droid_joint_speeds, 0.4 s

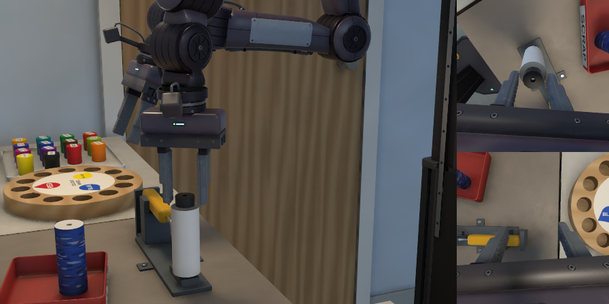R joints -12 0 6 113 -7 -75 6, 474 -266 183, 42 -4 -91, -9 -100 0, 70. L joints 87 -6 -132 66 -50 13 -144, 496 -15 141, 0 0 -100, 75 -67 0, 39. Torso joints 945. Base. Camera 913 781 428, -51 -83 -24, -85 53 -1

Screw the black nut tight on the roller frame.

[0.00, 0.00, 0.00, 0.00, 0.00, 0.00, 0.00, 0.37, -0.27, 0.16, 0.52, -0.15, -0.41, -0.34, 1.71, 0.64, 0.000, 0.000, 0.000, 0.000]
